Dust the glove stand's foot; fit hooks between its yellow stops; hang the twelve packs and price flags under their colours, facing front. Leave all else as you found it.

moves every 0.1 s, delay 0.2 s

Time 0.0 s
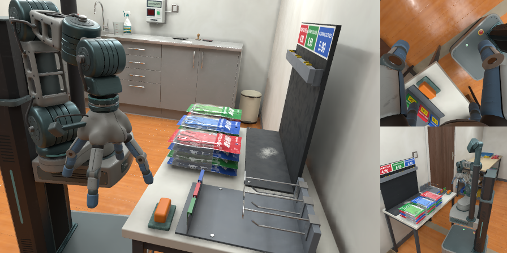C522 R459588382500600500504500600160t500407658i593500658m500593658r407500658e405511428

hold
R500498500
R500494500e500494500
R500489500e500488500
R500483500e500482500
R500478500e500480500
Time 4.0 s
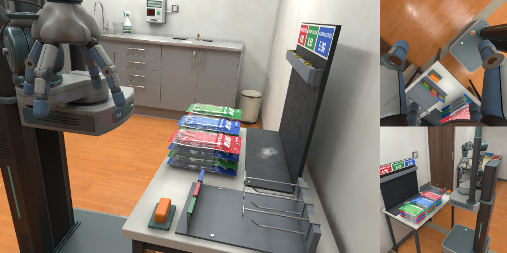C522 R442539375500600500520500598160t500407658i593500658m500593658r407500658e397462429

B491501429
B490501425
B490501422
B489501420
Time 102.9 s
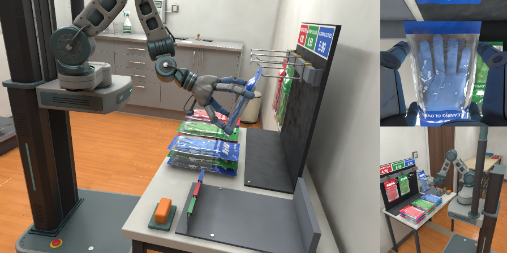C522 R544566455592535482538433564160t500410656i589500657m500590656r411500657e457479471

R525505495499500493500i492498502m499490503r510498503
R531503492498500492500i492498502m499490503r510498503
R536503491498500492500i492498502m499490503r510498503
R539503491498500492500i492498502m499490503r510498503
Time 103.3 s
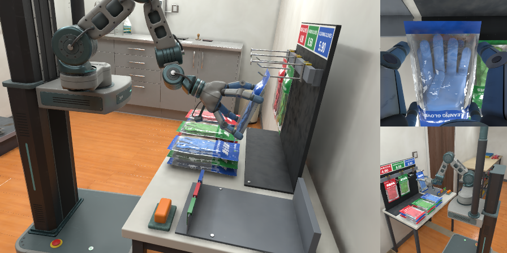C522 R553568453594528482533431564160t500410657i589500657m500590656r411500657e466487471

R540502491498500492500i492498502m499490503r510498503
R538501491498500491500i492498502m499490503r510498503
R535501491498500491500i492498502m499490503r510498503
R525501494498500494500i492498502m499490503r510498503
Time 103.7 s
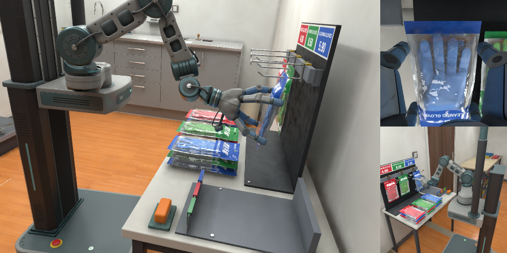C522 R570569450597517481525430566160t500410657i589500657m500590656r411500657e477497469

R512500497499500497500i492498503m499490503r510498503
Ri492498503m499490503r510498503
Ri492498503m499490503r510498503
Ri492498502m499490503r510498503
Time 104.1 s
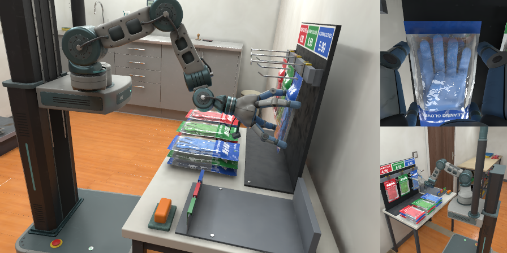C522 R578570448598509481520429568160t500410657i589500657m500590656r411500657e482502468

Rt500505502i494499502m500492503r507499503
Rt500502501i498500501m500497501r502500501
R499500501t500499500i501500500m500501500r499500500
R498500501t500497500i503500500m500503500r497500500
R497500501t500495500i505500500m500505500r496500500
R496500501t500485493i515500493m500514493r485500493
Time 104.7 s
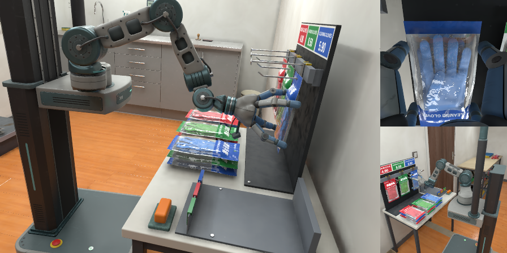C522 R578570448598509481520429568160t500408656i592500656m500593656r408500657e482502468

R494500501t500477485i523500485m500522486r477500485
R490499502t500484489i517500489m500516489r483500488
R485499503t500495495i507500494m500507494r492500494
R481500505501500503500t500502500i500500499m500500499r500500499
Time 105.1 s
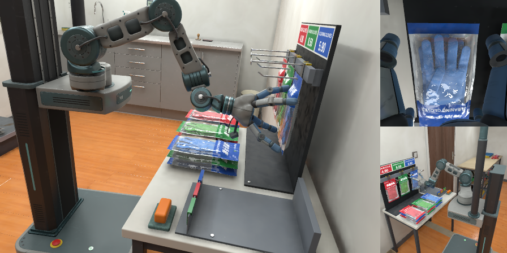C522 R575569448598509481520429568160t500387645i612500646m500612646r388500646e480501469

R479500505502500508500t500502502m500499501r501500501
R477500506503500512500t500499500
R475501506503500516500
R473502507504500518500e473462495
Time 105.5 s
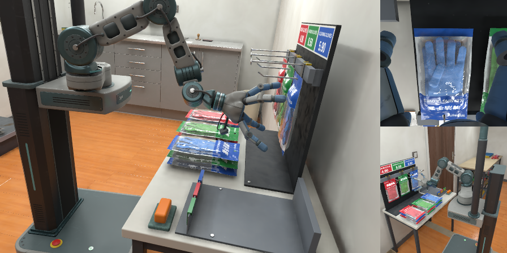C522 R566570450596519481527430566160t500388646i611500645m500612645r388500645e475494470

R472503508504500519500e469467496
R471504509505500519500
R471505509505499519500
R472506509505499520500
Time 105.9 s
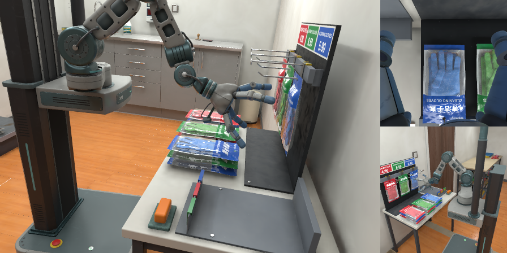C522 R555571453588544482544436562160t500388645i611500645m500612646r388500646e464480468

R473506508504499520500
R473506508504500520500
R474507508504500520500
R474509508505500519500
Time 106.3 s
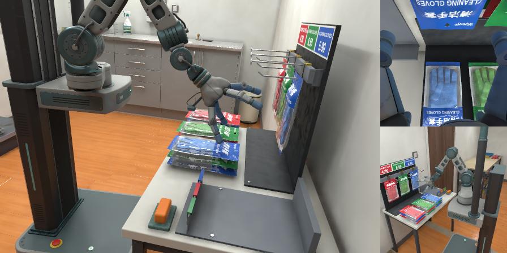C522 R542574456573567486560447560160t500388645i611500645m500612646r388500646e454472467

R475510508505500519500
R475512508505500520500
R476513508505499520500
R477515507504499519500
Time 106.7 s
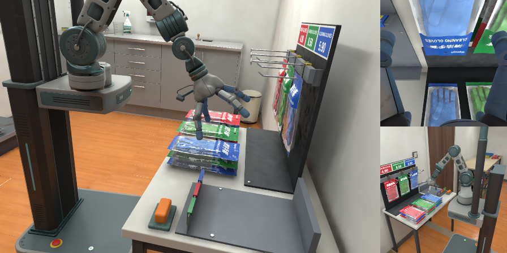C522 R531579459552585490573462557160t500388645i611500645m500612646r388500646e450469466

R477517506504500519500
R479520507504500519500
R482521506504500519500
R486521505504500517500
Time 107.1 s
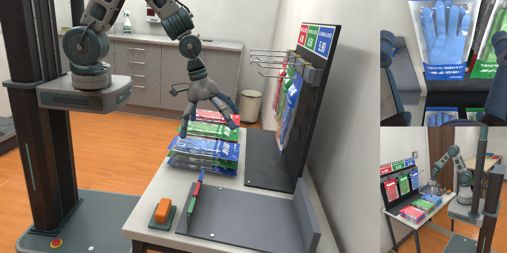C522 R520586462527596495581481556160t500388645i611500645m500612646r388500646e455470466

R490520503504500515500
R494518502503500513500
R497514501502500510500
R499508500501500505500
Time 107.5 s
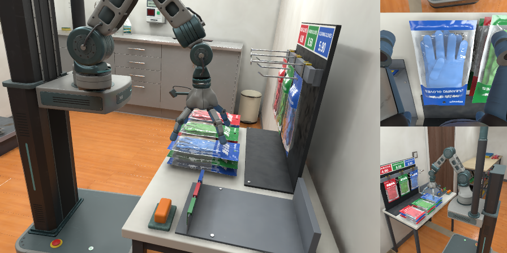C522 R515595463504600500583497555160t500388645i611500645m500612646r388500646e465475466

hold
hold
R500500500
hold
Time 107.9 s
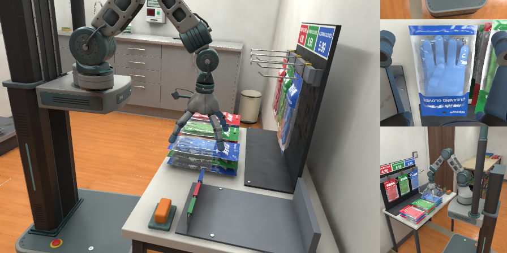C522 R514597463500600500583500555160t500388645i611500645m500612646r388500646e468476465

hold
hold
hold
hold
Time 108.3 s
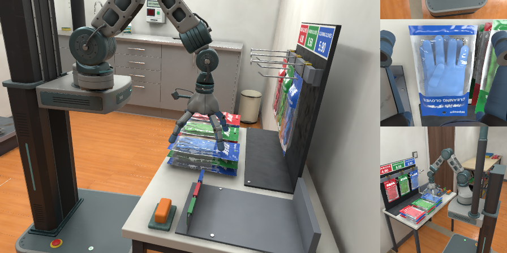C522 R514597463500600500583500555160t500388645i611500645m500612646r388500646e468476465

hold
hold
hold
hold
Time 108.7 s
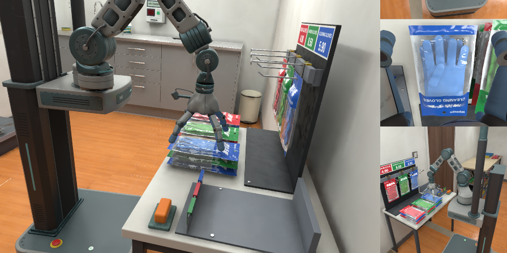C522 R514597463500600500583500555160t500388645i611500645m500612646r388500646e468476465

R499510501t500504503i496500503m500496502r505500503
R499520502500499500500m500496502
R499523501t500502501i499500501m500498501r502500501
R500519500t500504502i495500503m500493504r507500504e510512499
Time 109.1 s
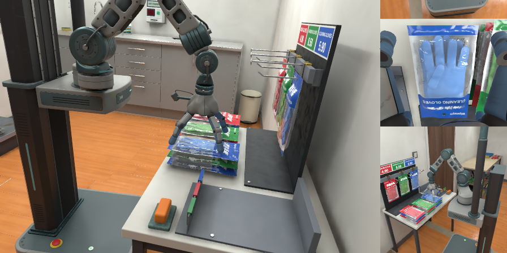C522 R514601464500600500583500556160t500391647i609500647m500609647r391500647e471478466

R500516500t500501501i499500501m500498502r501500501e508511499
R500514500t500505503i495500503m500495503r506500503e506510499
R500509500t500510505i486500507m500487506r514500507
Rt500499500i501500500m500501500r499500500
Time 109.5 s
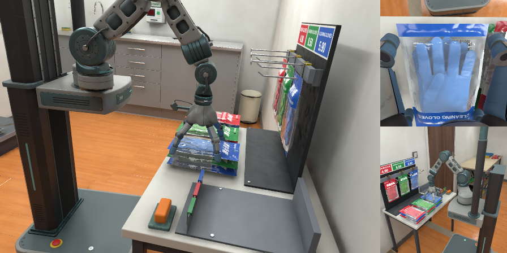C522 R514608464500600500583500556160t500393649i606500649m500606649r394500649e474483465

Rt500498499m500502499
Rt500501500i498500501m500498501r502500501
Rt500504502i495500503m500494503r505500503
Rt500502501i497500501m500496502r504500501
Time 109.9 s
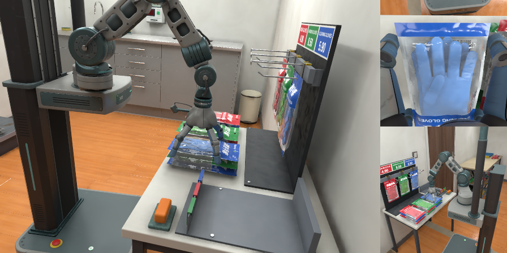C522 R514609464500600500583500556160t500394649i606500649m500606649r394500650e475483465

Ri497500501r503500501
Rt500503502i494500503m500494503r506500503
R500499500t500509504i486500506m500486506r514500506
R500498500t500515506i478500509m500477509r522500509
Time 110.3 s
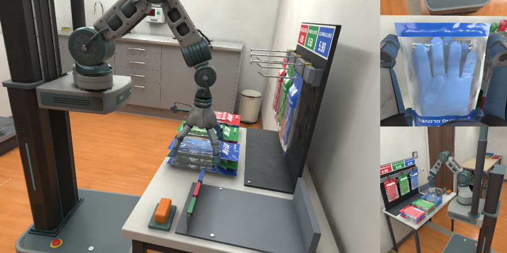C522 R514609464500600500583500556160t500395650i604500650m500605650r396500650e475483465

R500498500r521500508
R500498500
Rr517500506
R500499500r516500505
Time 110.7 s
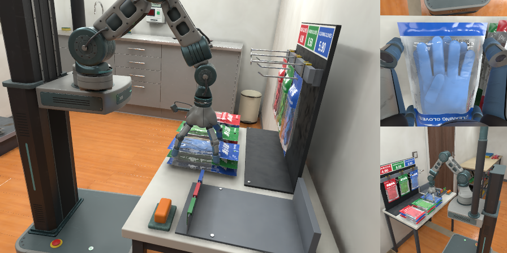C522 R514608464500600500583500556160t500403653i596500654m500596654r404500654e474483465

Rt500507503
hold
hold
hold
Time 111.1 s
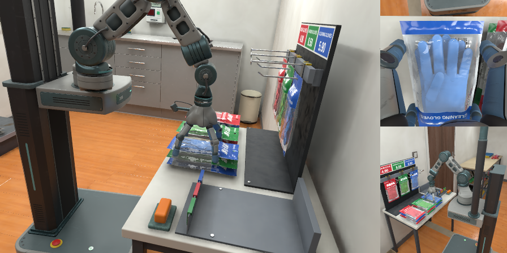C522 R514608464500600500583500556160t500406655i591500656m500592656r408500656e474483465

hold
R500498500t500505502
R500492500
R500486500499500499500i492499502
R500483500499500495500i492499502r511499503
R500482500498500491500i492499502r511499503
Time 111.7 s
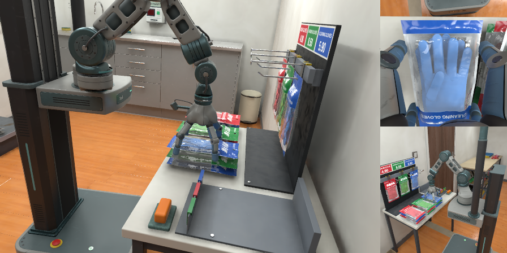C522 R514605464500600500583500556160t500407655i590500656m500592656r409500656e472481466

R500482499497500486500i493499502r511499503
R502481500496500484500i493499502r511499503
R504480499496500482500i493499502r511499503
R506480497496500481500i493499502r511499503
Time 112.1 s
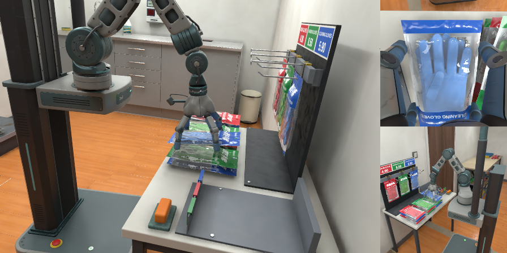C522 R515597464518598496582487556160t500407655i590500656m500591656r409500656e462474466

R506480497496500481500t500505501i493499502m499490503r511499503
R507480497496500482500i493499502r511499503
R508481497496500482500i493499502m499491503r511499503
R509483496496500481500t500504502i493499502m499491503r511499503e484500502
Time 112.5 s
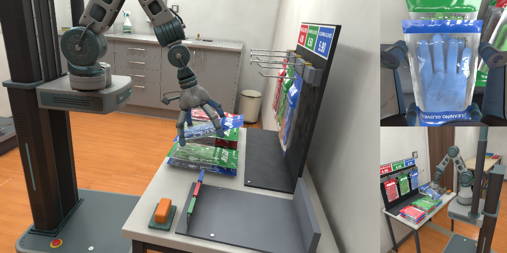C522 R518589462544589492575468557160t500408655i590500656m500591656r410500656e451470467

R509483495495501481500i493499502m499491503r511499503
R509483496495501481500i493499502m499491503r511499503
R511484497496500481500i493499502r511499503e490509506
R511486495496500481500i493499502m499491503r511499503e490516506
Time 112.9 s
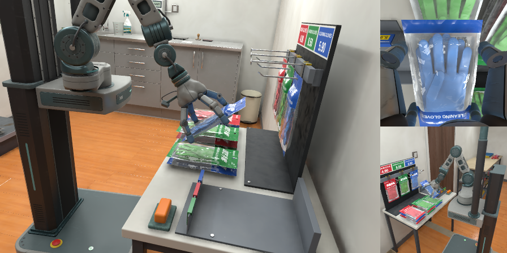C522 R523581461567573486565452559160t500408656i590500656m500591656r410500656e446469469

R509485494496500481500i493499502r511499503
R511485496496500482500i493499502r511499503
R512487496496500483500i493499502r511499503
R509488496496500485500i494498502m499491502r511498503
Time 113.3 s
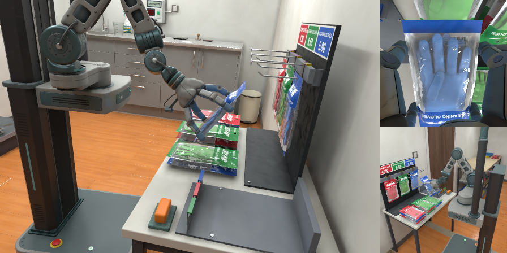C522 R528574459583553484550440562160t500408656i590500656m500591656r410500656e445475472

R507491497497500488500t500505501i494498502m499491502r511498503
R506493499498500491500i494498502m499491503r511498504
R502496499499500495500i493498502m499491503r511498503
Ri493498502m499491503r511498504
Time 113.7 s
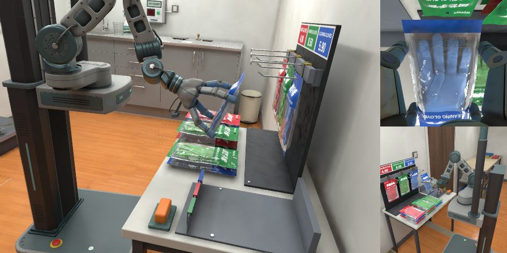C522 R532570458592536482539434564160t500409656i590500656m500591656r410500656e447481475

Ri493498502m499491503r511498503
Ri493498502m499491503r511498503
Ri493498502m499491503r511498503
R503496499i493498502m499491503r511498503
R507490498i493498502m499491503r511498503
R511490498t500504502i493498502m499491503r511498503
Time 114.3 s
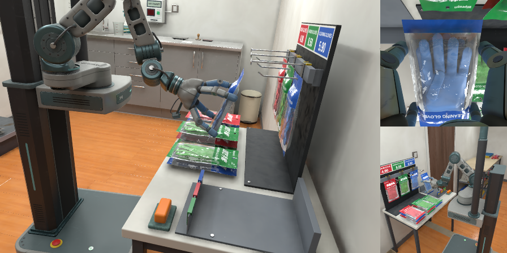C522 R532569457592535482538433565160t500409655i590500656m500591656r410500657e447481475

R513493497i493498502m499491503r511498503
R514497497i493498502m499492503r511498503
R515497496500501500500i493498502m499492502r511498503
R515498496i493498502m499491502r511498503
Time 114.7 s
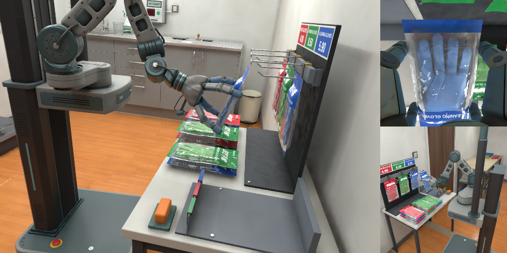C522 R536566456592535482538434564160t500409656i590500656m500591656r410500657e448479473

R515499497i493498502m499491502r511498503
R513501497i493498502m499492503r511498503
R511503497i493498502m499492503r511498503
R512505497500500498500i493498502m499492503r511498503
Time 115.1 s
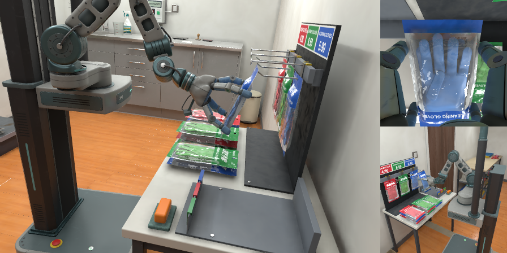C522 R543565455592535481538433564160t500409656i590500656m500591656r410500657e452480471

R515507497500500497500i493498502m499491502r511498503
R521507495499500494500i493498502m499491502r511498503
R528505493498500491500i493498502m499492502r511498503
R534504492497500489500i493498502m499492503r511498503
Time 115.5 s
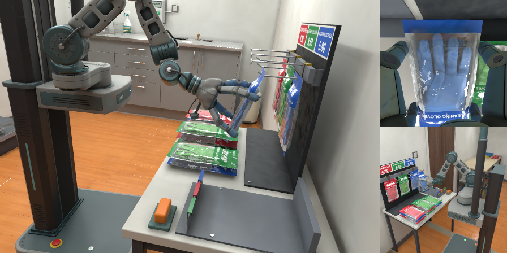C522 R549568454593532481536432564160t500409656i590500656m500591656r410500657e458485471

R539503491497500489500i493498502m499492503r511498503
R539503491497500489500i493498502m499492503r511498503
R536502492497500489500i493498502m499492503r511498503
R524501495498500492500i493498502m499492503r511498503
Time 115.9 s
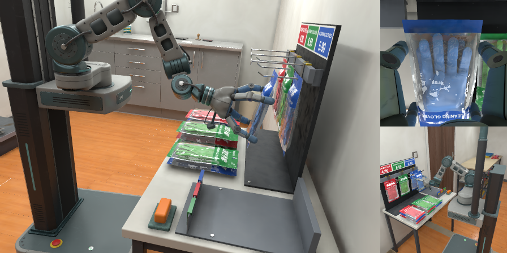C522 R564569451597517481526430567160t500409656i590500656m500591656r410500657e470498470

R510500497i493498502m499491503r511498503
R501499499500500499500i493498502m499491502r511498503
Ri493498502m499491502r511498503
Ri493498502m499492502r511498503
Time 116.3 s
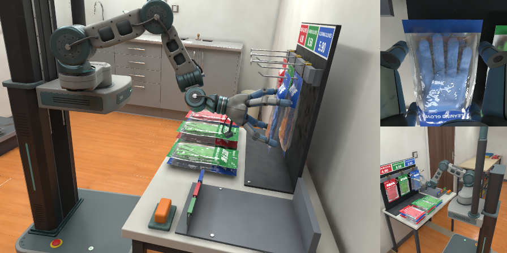C522 R572569449598507480519429568160t500409656i590500656m500591656r410500657e474504470

Rt500503501i496499501m499495502r507499502
Rt500501500i499500500m500499500r502500500
R499500500t500498500i501500500m500502500r498500500
R498500500t500496500i503500500m500503500r497500500
R497499501t500494500i507500500m500506500r494500500
R496499501t500484491i518500492m500516492r483500492
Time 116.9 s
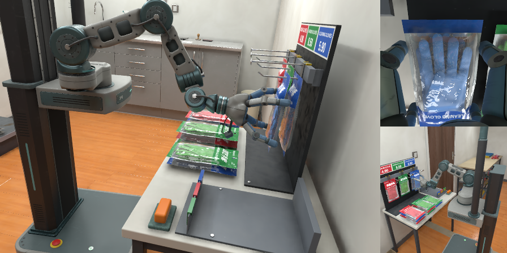C522 R572569449598507480519429568160t500407656i592500655m500594655r408500656e474504470

R494500502t500480487i521500487m500522487r477500486
R489500503t500488491i513500490m500514490r485500490
R484500504500500501500t500497497i505500496m500505496r495500495
R479500506501500504500m500499500r501500500
